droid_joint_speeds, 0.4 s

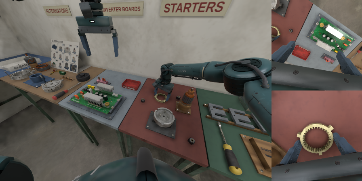R joints 98 12 -126 54 -62 69 -107, 598 -137 24, 0 -1 -100, 63 77 -1, 83. L joints 135 26 -118 72 -51 98 -141, 498 179 343, 0 0 -100, 0 100 0, 110. Torso joints 325. Base. Camera 115 7 463, 77 6 -63, 8 -100 0

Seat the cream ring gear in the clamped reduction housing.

[0.32, 0.14, 0.02, 0.40, 0.03, 0.10, 0.45, 0.28, 0.00, 0.00, 0.00, 0.00, 0.00, 0.00, 0.00, 0.00, 0.000, 0.000, 0.000, 0.000]
